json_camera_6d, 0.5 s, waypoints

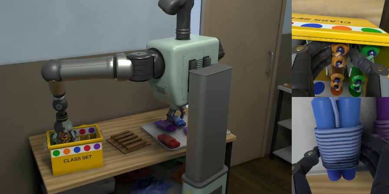R 217 166 2223, 1 94 34, -88 17 -45, 68, tips 0 -44 145, 23 42 147, 0 41 146, -23 41 147. L -428 251 1654, 1 92 38, -95 14 -29, 28, tips 0 23 145, 23 -19 146, 0 -23 147, -23 -22 147. Base. Camera 963, -1 -94 -35
{"right": {"position": [0.217, 0.166, 2.223], "rotation": [0.477, 0.293, -0.828, -0.879, 0.171, -0.446], "gripper": 0.068, "thumb": [0.000, -0.044, 0.145], "index": [0.023, 0.042, 0.147], "middle": [0.000, 0.041, 0.146], "ring": [-0.023, 0.041, 0.147]}, "left": {"position": [-0.428, 0.251, 1.654], "rotation": [0.322, 0.359, -0.876, -0.947, 0.136, -0.292], "gripper": 0.028, "thumb": [0.000, 0.023, 0.145], "index": [0.023, -0.019, 0.146], "middle": [0.000, -0.023, 0.147], "ring": [-0.023, -0.022, 0.147]}, "base": [0.000, 0.000, 0.000]}

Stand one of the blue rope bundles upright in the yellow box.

{"right": {"position": [0.184, 0.109, 2.174], "rotation": [0.359, 0.226, -0.906, -0.929, -0.013, -0.371], "gripper": 0.053, "thumb": [0.000, -0.012, 0.138], "index": [0.023, 0.024, 0.144], "middle": [0.000, 0.023, 0.144], "ring": [-0.023, 0.022, 0.144]}, "left": {"position": [-0.427, 0.241, 1.648], "rotation": [0.322, 0.359, -0.876, -0.947, 0.138, -0.291], "gripper": 0.035, "thumb": [0.000, 0.026, 0.145], "index": [0.023, -0.023, 0.146], "middle": [0.000, -0.027, 0.147], "ring": [-0.023, -0.027, 0.147]}, "base": [0.000, 0.000, 0.000]}
